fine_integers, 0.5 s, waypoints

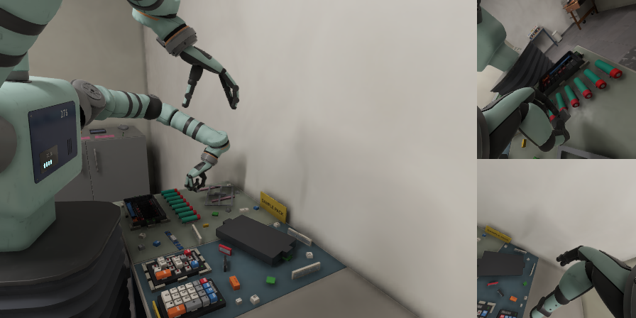R 405 5 1225, 0 0 -100, 100 0 0, 81, tips 13 -10 103, 18 89 104, 3 90 105. L 360 393 855, 0 1 -100, 83 56 0, 5, tips 15 -26 90, 15 -50 92, 5 -37 54. Base. Camera 391 -612 1297, 12 95 -30, 99 -12 2
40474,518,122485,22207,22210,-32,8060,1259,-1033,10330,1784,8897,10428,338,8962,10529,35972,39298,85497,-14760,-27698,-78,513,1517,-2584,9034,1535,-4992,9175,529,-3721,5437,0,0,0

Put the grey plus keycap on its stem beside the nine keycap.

40522,492,122462,22218,22224,-24,8060,1258,-1031,10331,1784,8896,10429,337,8961,10529,34860,26144,86388,-22068,-22316,-50,0,1555,-2972,8895,1605,-4595,8976,530,-3726,5419,-8,0,2
